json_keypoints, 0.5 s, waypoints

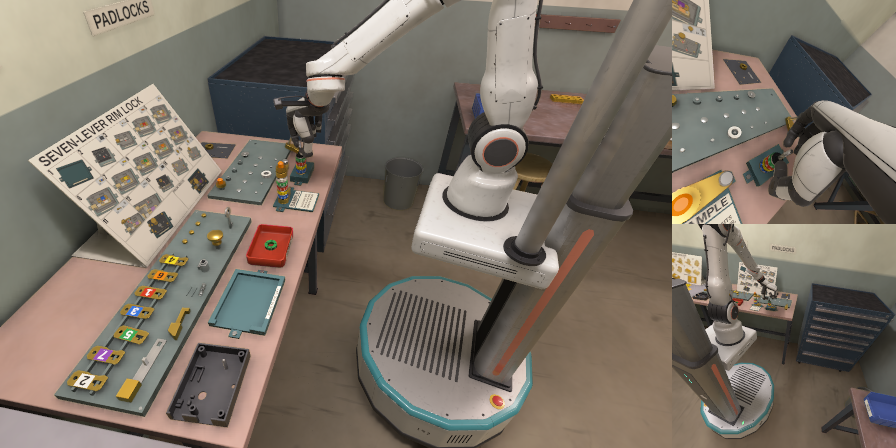R 576 -8 912, 0 0 -100, 70 -71 0, 16, tips 25 40 154, 25 93 157, 9 62 105, -14 57 94, -31 55 84. Base. Camera 148 850 1443, 26 -72 -65, -93 -36 3
{"arm": {"points": [575.4, -7.8, 1031.7, 563.1, 5.2, 911.6, 588.7, -20.8, 911.7], "thumb": [24.7, 39.7, 154.3], "index": [24.7, 93.2, 156.8], "middle": [9.1, 61.8, 104.9], "ring": [-13.8, 56.9, 93.5], "little": [-30.6, 55.4, 84.4]}, "base": [0.0, 0.0, 0.000]}

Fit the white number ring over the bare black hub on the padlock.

{"arm": {"points": [577.4, -6.7, 1070.5, 564.9, 6.2, 950.4, 590.6, -19.6, 950.5], "thumb": [24.6, 39.8, 154.3], "index": [24.9, 93.5, 156.7], "middle": [9.2, 61.7, 104.5], "ring": [-13.8, 57.4, 92.7], "little": [-30.4, 55.4, 84.6]}}
